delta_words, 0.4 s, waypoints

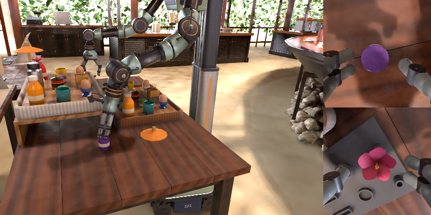R -439 377 1519, 0 100 0, -99 0 14, 70, tips 0 -45 146, 12 42 147, -12 42 147. L -206 423 813, -26 97 -3, -11 0 99, 55, tips 0 37 145, 12 -36 147, -12 -36 146. Base. Camera 1259, 1 37 93, 100 -3 0

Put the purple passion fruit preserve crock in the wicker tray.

R away 1 open 2i500502500m500502500 L left 2 down 33 near 1 open 1t500500500i500500500m500500501 B500500500
